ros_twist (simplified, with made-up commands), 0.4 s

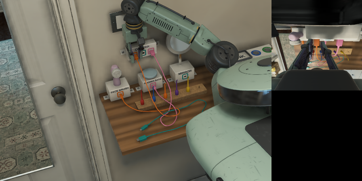R 795 76 187, 15 -1 -99, -8 -100 0, 24. Base. Camera -370 500 1012, 73 -26 -63, -40 -91 -9

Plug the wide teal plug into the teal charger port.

twist: {linear: {x: -0.103, y: -0.011, z: 0.026}, angular: {x: 0.01, y: -0.21, z: 0.16}}
gripper: {position: 0.031}
cmd_vel: {linear: {x: 0.000, y: 0.000}, angular: {z: 0.000}}
